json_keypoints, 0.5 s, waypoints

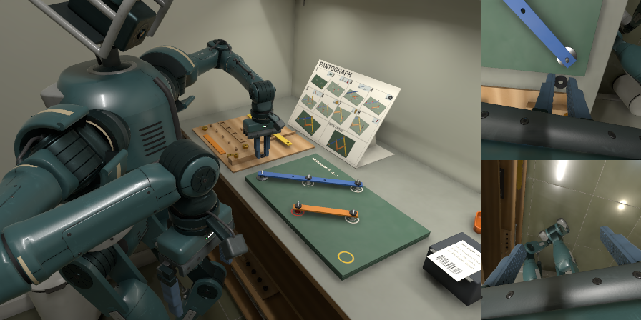R 312 -313 231, -1 0 -100, -38 -92 0, 110. L 300 310 104, 0 0 -100, -84 -55 0, 18. Base. Camera 466 -663 676, -20 83 -52, 97 22 -3
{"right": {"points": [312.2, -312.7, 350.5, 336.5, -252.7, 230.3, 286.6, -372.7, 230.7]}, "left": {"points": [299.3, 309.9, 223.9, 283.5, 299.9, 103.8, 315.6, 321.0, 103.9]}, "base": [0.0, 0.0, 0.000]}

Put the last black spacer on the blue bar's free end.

{"right": {"points": [311.7, -312.5, 350.8, 336.0, -252.4, 230.6, 286.1, -372.5, 230.9]}, "left": {"points": [303.3, 291.5, 193.4, 295.0, 286.3, 73.4, 312.4, 296.0, 73.4]}, "base": [-0.1, -0.1, 0.000]}
